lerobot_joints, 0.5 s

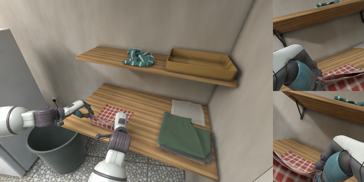R joints 25 5 -2 113 25 -52 -3, 726 -121 882, 43 34 -84, 87 9 48, 0, tips 19 44 155, 30 62 155, 6 61 154. L joints 58 48 -64 112 -6 -39 85, 728 85 888, 44 -36 -82, -86 8 -50, 0, tips 22 -46 154, 31 -64 155, 6 -60 154. Torso joints 501. Base. Camera 246 -393 1504, 78 26 -57, 33 -94 2
{"right_j1.pos": 24.9, "right_j2.pos": 4.6, "right_j3.pos": -1.7, "right_j4.pos": 112.6, "right_j5.pos": 25.1, "right_j6.pos": -52.2, "right_j7.pos": -2.8, "right_grip.pos": 0, "right_thumb_x.pos": 19.5, "right_thumb_y.pos": 43.7, "right_thumb_z.pos": 154.8, "right_index_x.pos": 30.0, "right_index_y.pos": 61.7, "right_index_z.pos": 154.7, "right_middle_x.pos": 5.8, "right_middle_y.pos": 61.0, "right_middle_z.pos": 154.0, "left_j1.pos": 57.7, "left_j2.pos": 48.4, "left_j3.pos": -64.2, "left_j4.pos": 112.5, "left_j5.pos": -5.7, "left_j6.pos": -39.3, "left_j7.pos": 84.5, "left_grip.pos": 0, "left_thumb_x.pos": 22.1, "left_thumb_y.pos": -46.0, "left_thumb_z.pos": 153.9, "left_index_x.pos": 30.8, "left_index_y.pos": -64.0, "left_index_z.pos": 155.1, "left_middle_x.pos": 5.7, "left_middle_y.pos": -60.0, "left_middle_z.pos": 154.0, "t1.pos": 501.1, "forward.pos": 0.0, "left.pos": 0.0, "turn_left.pos": 0.0}

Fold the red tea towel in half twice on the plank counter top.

{"right_j1.pos": 38.5, "right_j2.pos": 12.5, "right_j3.pos": -8.5, "right_j4.pos": 107.6, "right_j5.pos": 25.5, "right_j6.pos": -70.9, "right_j7.pos": 14.4, "right_grip.pos": 0, "right_thumb_x.pos": 22.6, "right_thumb_y.pos": 65.1, "right_thumb_z.pos": 147.9, "right_index_x.pos": 29.0, "right_index_y.pos": 51.2, "right_index_z.pos": 150.6, "right_middle_x.pos": 6.0, "right_middle_y.pos": 56.5, "right_middle_z.pos": 152.0, "left_j1.pos": 75.2, "left_j2.pos": 47.9, "left_j3.pos": -72.2, "left_j4.pos": 107.5, "left_j5.pos": 29.0, "left_j6.pos": -44.9, "left_j7.pos": 72.1, "left_grip.pos": 0, "left_thumb_x.pos": 22.9, "left_thumb_y.pos": -63.0, "left_thumb_z.pos": 148.2, "left_index_x.pos": 29.5, "left_index_y.pos": -52.5, "left_index_z.pos": 150.7, "left_middle_x.pos": 6.4, "left_middle_y.pos": -56.5, "left_middle_z.pos": 152.1, "t1.pos": 501.3, "forward.pos": 0.0, "left.pos": -0.1, "turn_left.pos": 0.0}
